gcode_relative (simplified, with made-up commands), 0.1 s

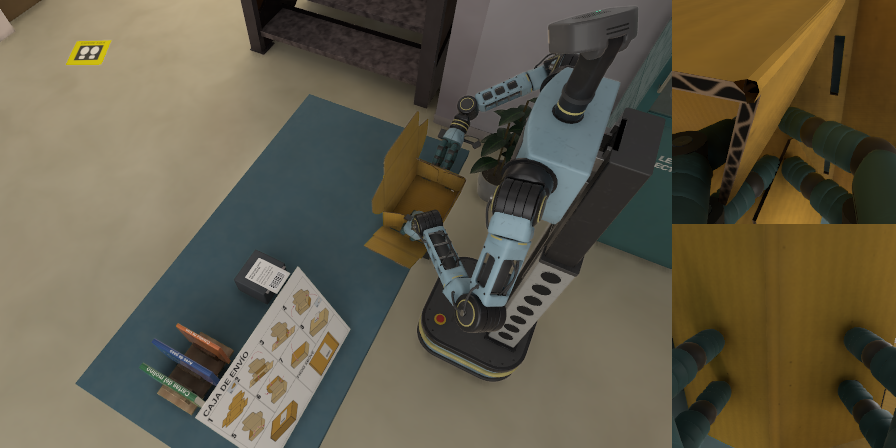R 329 -114 873, 1 90 -44, 1 44 90, 69, tips 18 -43 131, 19 43 131, -19 43 131, -19 -43 131. L 331 113 813, 32 -40 -86, 14 92 -37, 0, tips 18 3 129, 19 -10 131, -19 -9 132, -19 6 131. Base. Camera 108 932 2121, 29 -46 -84, -88 -48 -4

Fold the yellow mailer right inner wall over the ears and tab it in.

T1 G91 G1 X0.1 Y1.6 Z-1.4 A-3.1 B0.1 C0.1 S64.9
T2 G91 G1 X-0.1 Y1.0 Z-0.1 A-0.3 B-0.4 C-0.1 S0.0
T2 M100 (thumb) 0.1 -0.1 1.0
